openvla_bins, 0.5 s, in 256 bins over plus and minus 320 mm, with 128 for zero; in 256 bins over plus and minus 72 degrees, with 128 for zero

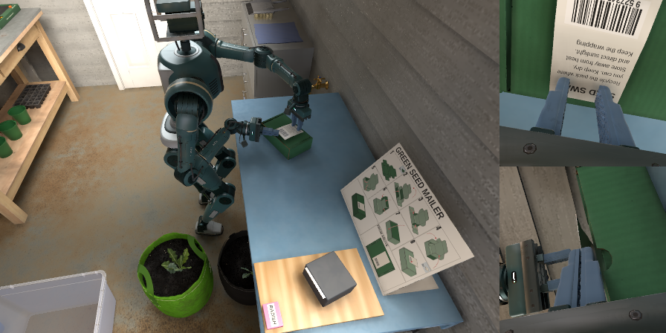R 121 -153 1306, 98 15 -8, -4 63 77, 0. L 216 -188 1327, 1 64 76, -54 -64 55, 28. Base. Camera 975, 0 -65 -76

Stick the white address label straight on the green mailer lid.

128 128 128 128 128 128 28 128 132 133 128 128 128 66 128 128 128
